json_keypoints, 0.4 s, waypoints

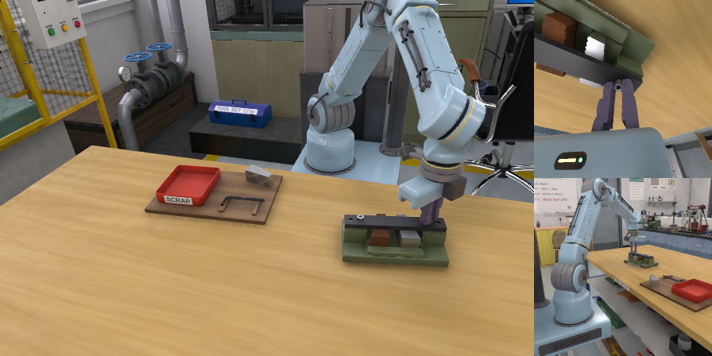R 508 285 80, 0 0 -100, -78 63 1, 11. Camera 1150 225 549, -78 -32 -53, -34 94 -7
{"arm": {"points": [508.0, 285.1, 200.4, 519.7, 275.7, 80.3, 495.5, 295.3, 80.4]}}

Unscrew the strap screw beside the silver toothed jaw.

{"arm": {"points": [507.2, 279.0, 201.4, 517.4, 281.7, 81.5, 497.9, 277.3, 81.4]}}
